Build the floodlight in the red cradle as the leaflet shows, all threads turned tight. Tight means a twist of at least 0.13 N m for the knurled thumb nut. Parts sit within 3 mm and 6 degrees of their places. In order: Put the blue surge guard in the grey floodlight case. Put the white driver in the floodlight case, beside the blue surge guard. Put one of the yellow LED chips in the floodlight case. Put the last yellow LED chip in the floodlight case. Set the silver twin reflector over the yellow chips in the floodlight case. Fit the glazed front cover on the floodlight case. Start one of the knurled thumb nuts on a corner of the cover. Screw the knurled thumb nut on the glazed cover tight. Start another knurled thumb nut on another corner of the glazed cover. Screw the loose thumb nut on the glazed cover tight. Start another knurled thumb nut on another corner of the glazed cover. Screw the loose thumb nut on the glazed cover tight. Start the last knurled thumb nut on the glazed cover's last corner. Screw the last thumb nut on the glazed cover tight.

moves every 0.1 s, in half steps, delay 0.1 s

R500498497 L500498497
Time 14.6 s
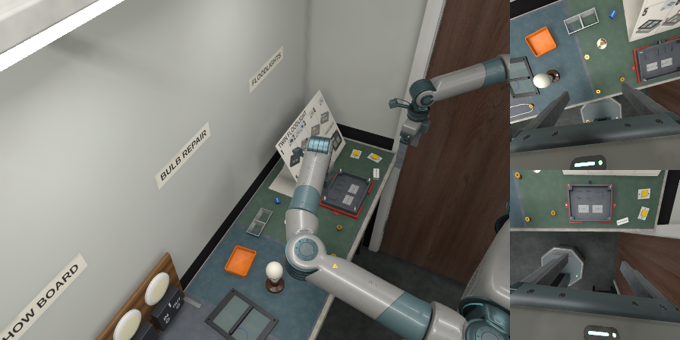C545 R620762524500600500561500580128e703673519 L534774477500600500561500580128e518724395

B503503503
B512512510
B524524519
B533534527
B538539532
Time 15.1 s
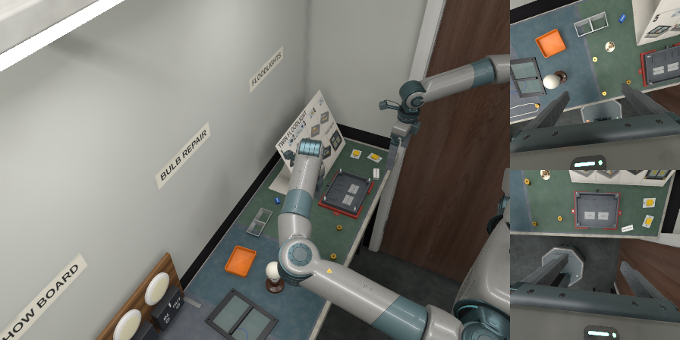C545 R607762521499600499558501582128e691673519 L522773471499600500558501582128e511724390

B538539533
B534535529
B525526522
R514496500 B514514512
hold
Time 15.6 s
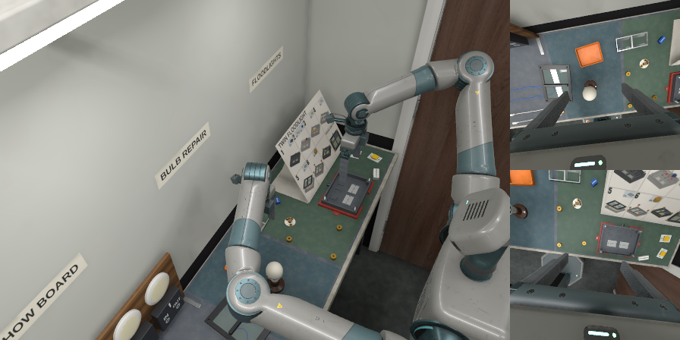C545 R566762510501600500549500587128e651673517 L487774451501600500549499587128e484723369

hold
hold
hold
hold
hold
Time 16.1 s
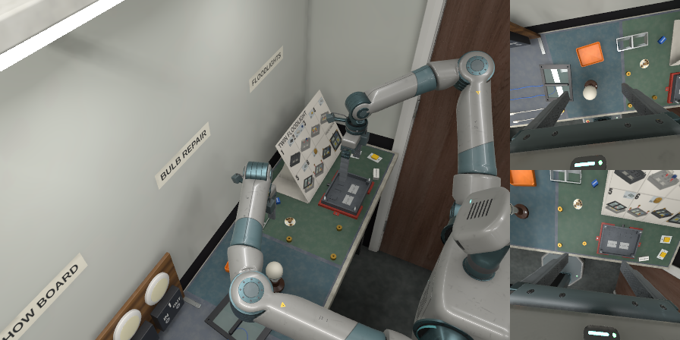C545 R567762510500600500549500587128e649673517 L488774452500600500549500587128e483724368

hold
hold
hold
hold
hold
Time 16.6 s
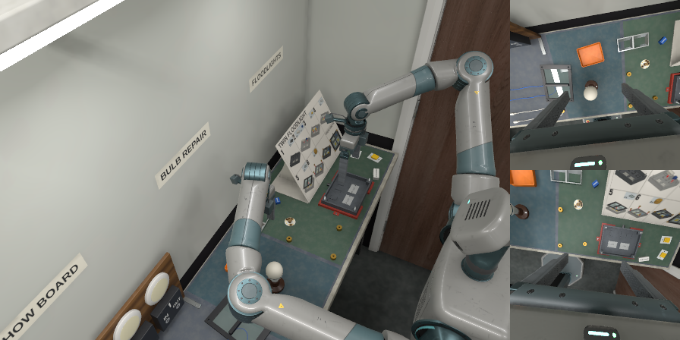C545 R567762510500600500549500587128e649673517 L488774452500600500549500587128e483724368

hold
E493499
E475498
E456496
E452495
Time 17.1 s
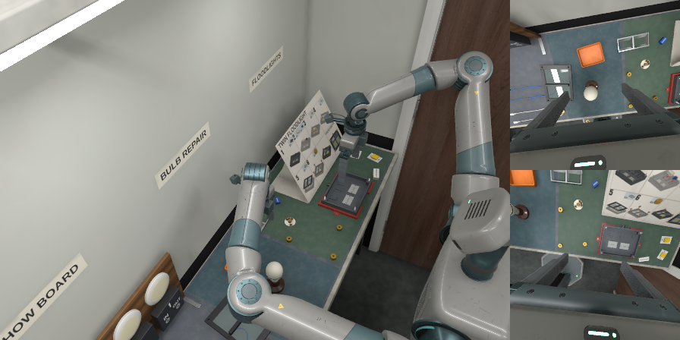C545 R566762510500600500549500587128e649673517 L487774452500600500549500587128e483724368

hold
hold
hold
hold
hold
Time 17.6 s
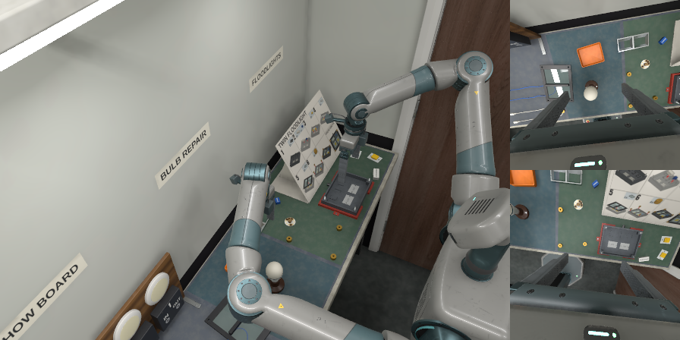C545 R566762510500600500549500587128e649673517 L488774452500600500549500587128e483724368

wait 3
R503498500
R504496504501502501500
R507494510
R511490517501504504500
R517488526503506506500
R520486534503508506500
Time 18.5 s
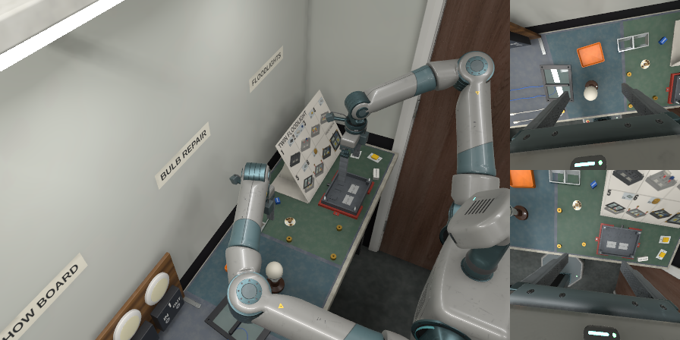C545 R567762512499600500550501587128e652674517 L487774452500600500549500587128e483724368

R524486541504510507500e540514503
R527486547503512508500e545516503
R532486552503512508500
R537486557503514511500
R541488561503514511500
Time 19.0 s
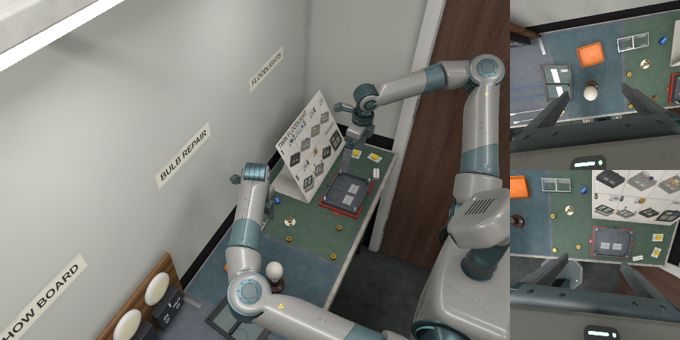C545 R572760520494600502555502583128e660677518 L487774452500600500549500587128e483724368

R545492562501514513500e566542507
R546494564501514513500
R548500562501516513500
R548504562501516513500
R546512561501516513500
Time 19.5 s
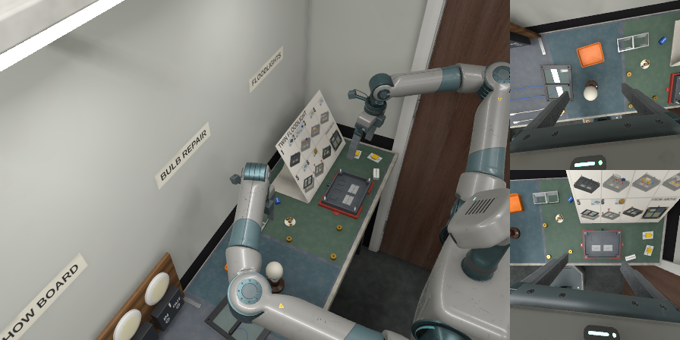C545 R580758533485599503563507578128e674686520 L488774452500600500549500587128e483724368

R544520558499514513500
R539528554497514514500
R534534551497512514500
R527540547496510513500
R517546540496508513500e523596520
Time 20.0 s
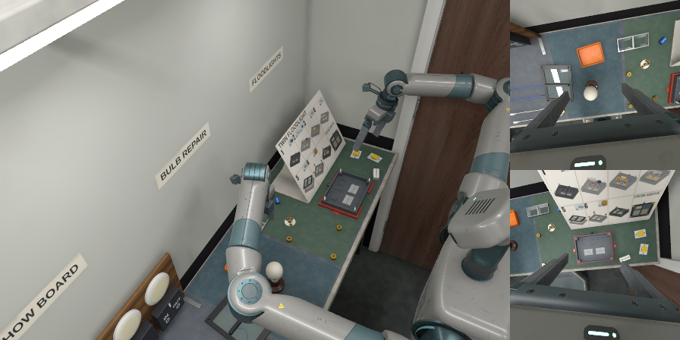C545 R588763545476597504569514571128e687703522 L488774452500600500549500587128e483724368

R506552534494506511500e514604523
R494556528494504511500e503610525
R484560521494500508500e490608527
R476562513493498507500e474612531
R466564506492496503500
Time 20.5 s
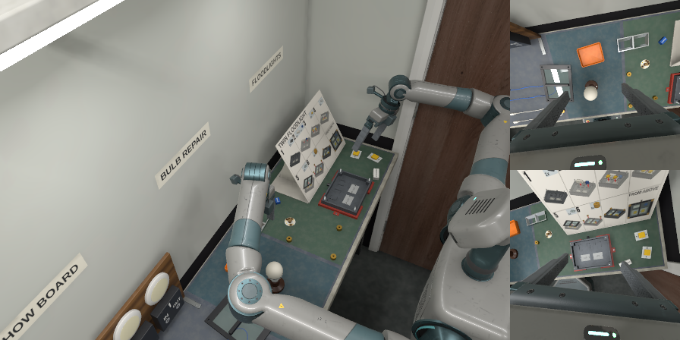C545 R589773553468595500570523567128e691722526 L488774452500600500549500587128e483724368

R458564497490492501500
R448562490490490499500e433606535
R442560481492488497500e424594531
R435552474494484494500e414584529
R429546469494482491500e404574528
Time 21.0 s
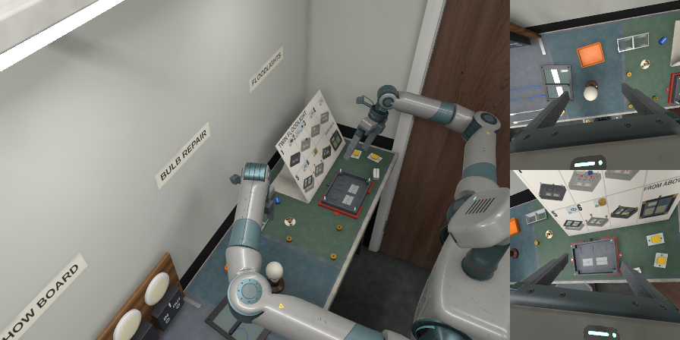C545 R581786553467594492567529569128e682742532 L487774452500600500549500587128e483724368

R427540466496480490500e397560527
R424532463497480489500e391548524
R422522462500478489500e388536521
R422512462501478487500e385524518
R425504462504476487500e385512515
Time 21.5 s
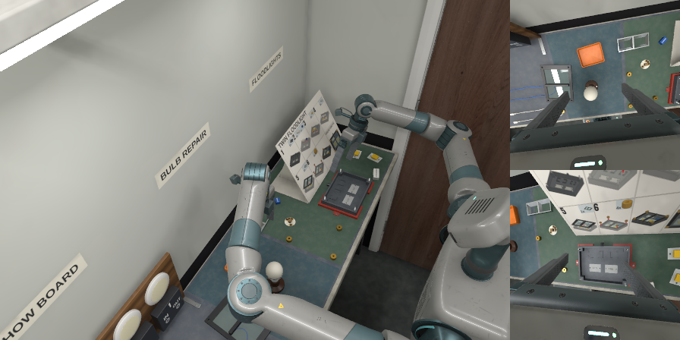C545 R566795547475596485559527576128e662754537 L487774452500600500549500587128e483724368

R428496462507478487500e390506511
R431490464510478487500e392496508
R435484466510480487500e397492504
R439480470513482487500e400486501
R445476473511482489500e408482498
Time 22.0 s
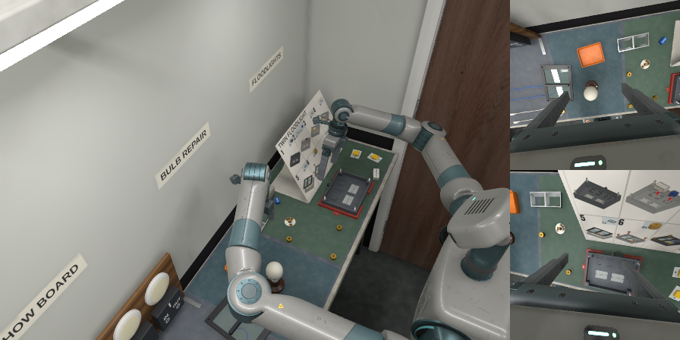C545 R550794540487598487547518586128e638754539 L487774452500600500549500587128e483723368

R451474476511484489500e415478497
R458472477513486490500e422476496
R462472479513488490500e429476494
R466474483511488492500e441472494
R470476484510490493500
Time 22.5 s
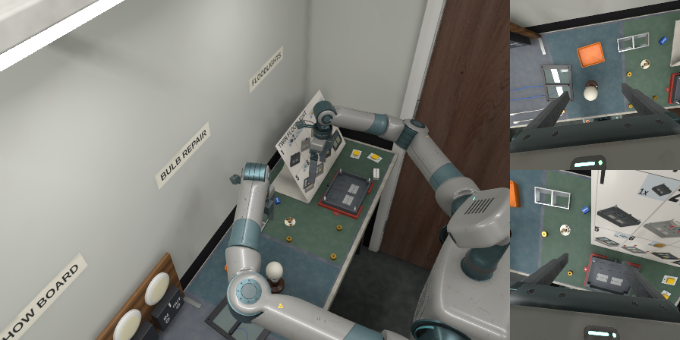C545 R542790536495600493540508591128e626751539 L487774452500600500549500587128e483724368

R476478487509492494500
R483480489507494496500
R489484491506496497500
R493488493
R496492496
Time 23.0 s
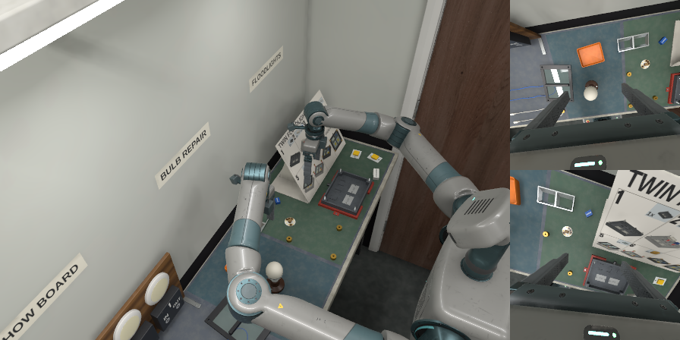C545 R537786534500600499535501594128e618747538 L487774452500600500549500587128e483724368

hold
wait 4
R501496496
R501496493
hold
hold
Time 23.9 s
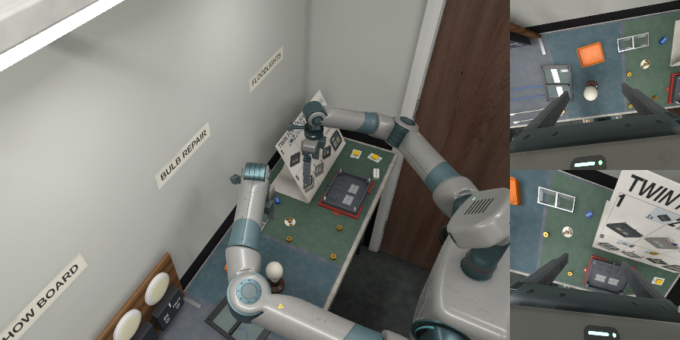C545 R536786533500600500535501594128e617746537 L488774452500600500549500587128e483724368

hold
R490500493501506501460e490492499 L509484494e503482500
R476504487503516506460e486488497 L517468489e506460494
R448512479507532510460e472486494 L533436479e509434489
R424518469510550516460e455498489 L548406469e514408480
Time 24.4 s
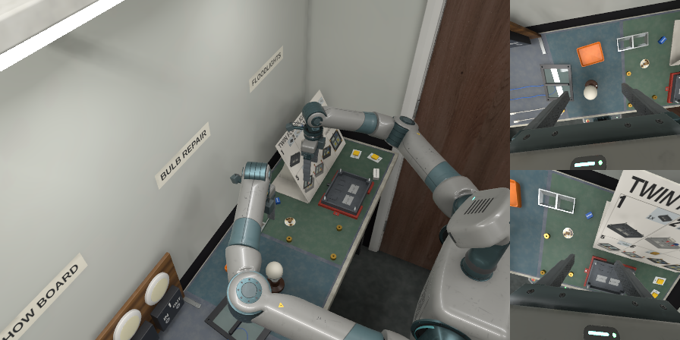C545 R535786533499600500537500593088e617745537 L488772451500600500549500587128e483721368

R401526463514564520460e434510481 L562376461e521392476
R388534461517574523483e418520474 L572360456e531374472
R384546469520580523500e408528467 L578352454e538378473
R390558483521582521500 L579348452e547374470
R411580512524580518500 L579348452e554378472
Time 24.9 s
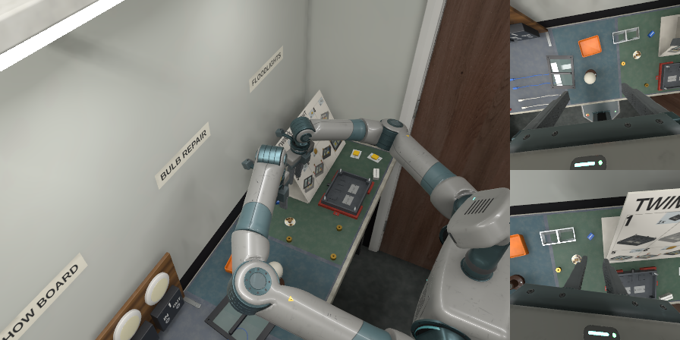C545 R517792527490599512572499570038e605747534 L500750445500600500549500587128e488700362

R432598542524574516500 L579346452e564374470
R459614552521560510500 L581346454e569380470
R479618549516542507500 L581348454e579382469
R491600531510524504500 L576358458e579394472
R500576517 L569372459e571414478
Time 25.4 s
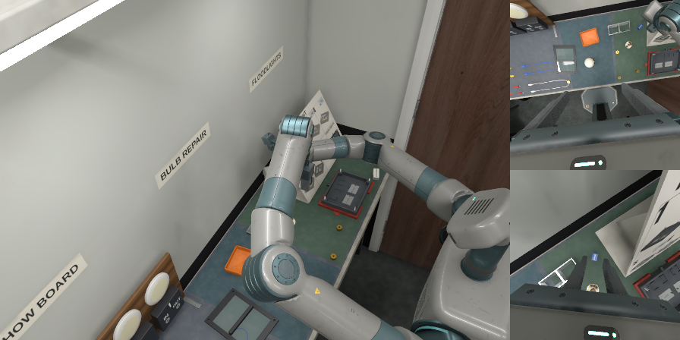C545 R503811533491595530596499529038e593756528 L515720436500600500549500587128e500675355

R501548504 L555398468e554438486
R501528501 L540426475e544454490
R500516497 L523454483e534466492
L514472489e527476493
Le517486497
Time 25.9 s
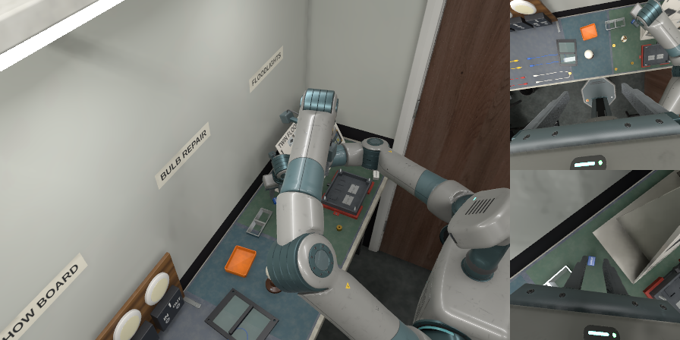C545 R503822535492594533597500525038e593761527 L525701431500600500549500587128e512661351

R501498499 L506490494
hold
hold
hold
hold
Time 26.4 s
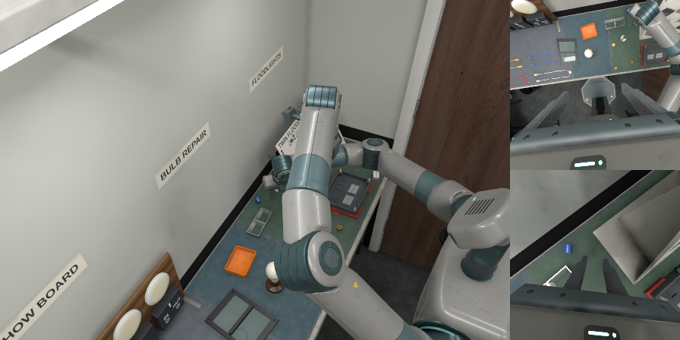C545 R503823535492594533597500525038e593761527 L526699430500600500549500587128e515658350

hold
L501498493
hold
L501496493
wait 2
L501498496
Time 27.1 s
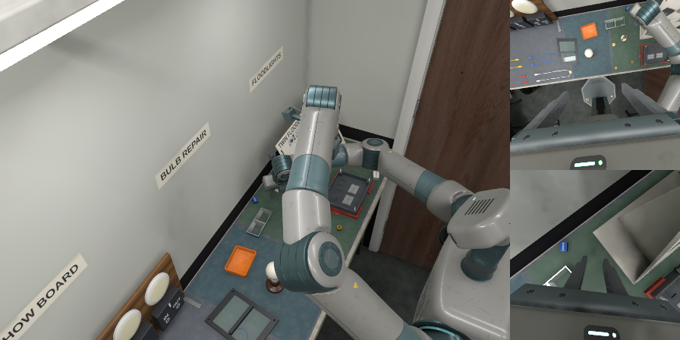C545 R503823535492594533597500525038e593761527 L526698430500600500549500587128e515658350

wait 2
R483498497500498500500
R462498496500494500500
R425498496500488500500
R398498497501484501500
R394498495501484501500
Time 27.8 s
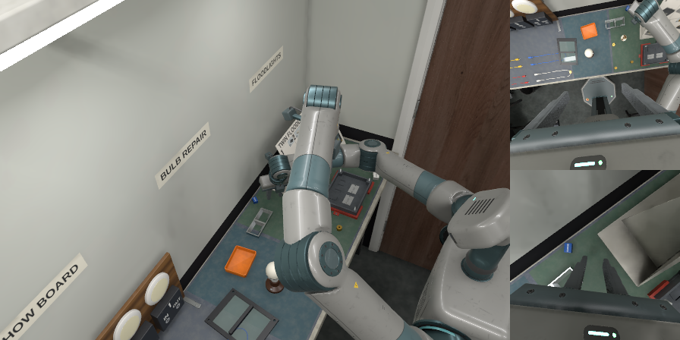C545 R498823535491594532596500527038e589761524 L527698430500600500549500587128e515658350

R409496497501486501500
R438496497501490501500
R462496498
R479496499501496501500
hold
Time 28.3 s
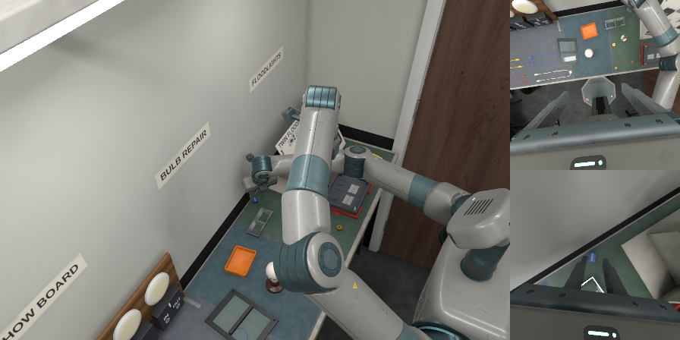C545 R481823535488594532593500536038e574760515 L526698429500600500549500587128e515658350

hold
hold
hold
R500508497
R499520499
R499530499
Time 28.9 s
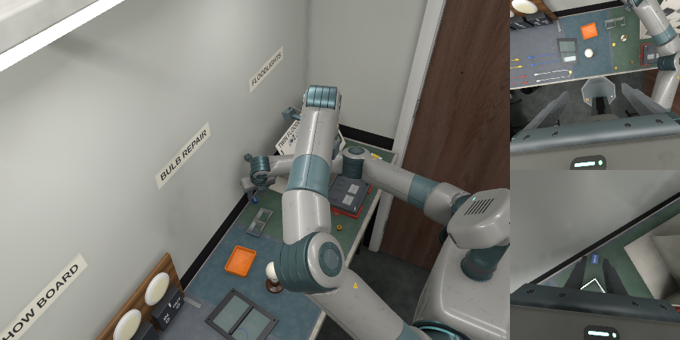C545 R480823535488594532593500536038e574760515 L526698429500600500549500587128e515658350

R499532499
R501526499
R501518499
hold
R500504497
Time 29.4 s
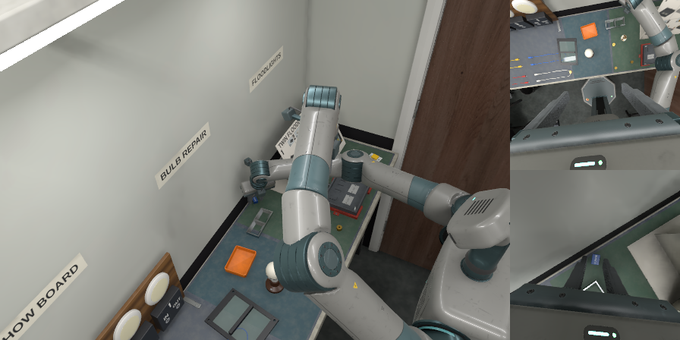C545 R480829535488594532593500536038e574763514 L526698430500600500549500587128e515658350

hold
hold
hold
R503496497500500500475
hold
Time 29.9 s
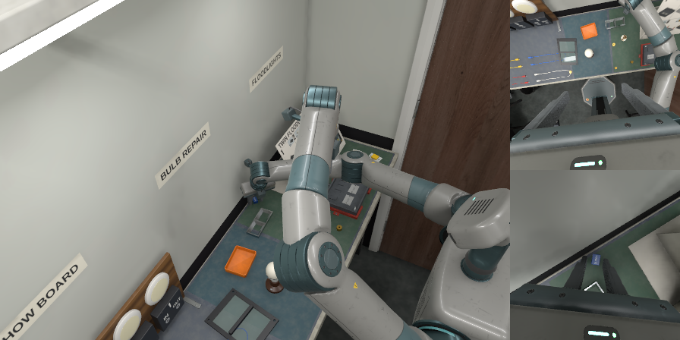C545 R479830535488594532593500536027e573764513 L526698429500600500549500587128e515658350

hold
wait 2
R501498499500500500492
Re494492497
hold
hold
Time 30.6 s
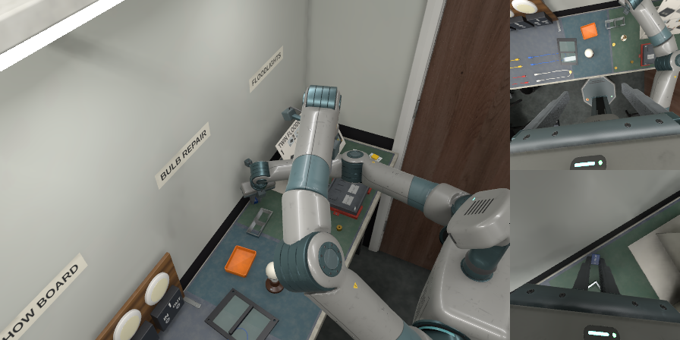C545 R480830535488594532593500536019e574763514 L526698429500600500549500587128e515658350

hold
hold
R501482499
R503460497
R506422494
R518394493500504500500
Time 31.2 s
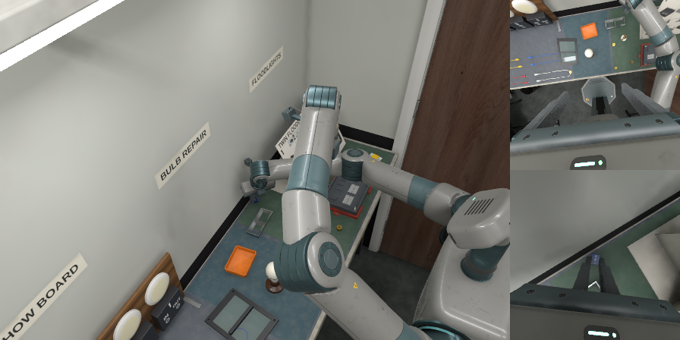C545 R480827535488594532593500536019e574760515 L526698430500600500549500587128e515658350

R561400482500514500500
R608426469500526500500e569482553
R646460459500534500500e592500561
R667480455499538499500e602510560
R675492452500540497500e603516553
